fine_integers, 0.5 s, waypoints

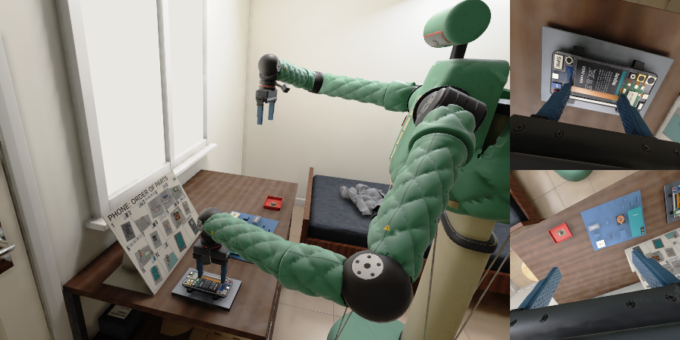R 681 81 504, 0 0 -100, 0 100 0, 110. L 657 528 50, 0 0 -100, 99 14 0, 71. Camera 262 1160 720, 36 -86 -36, -91 -41 6
68103,8128,50394,1,-31394,35,11000,65661,52783,5044,-20552,-23735,65,7142

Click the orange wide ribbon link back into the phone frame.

68076,8083,50404,13,-31403,21,11000,65717,52701,4578,-20522,-23753,10,6842
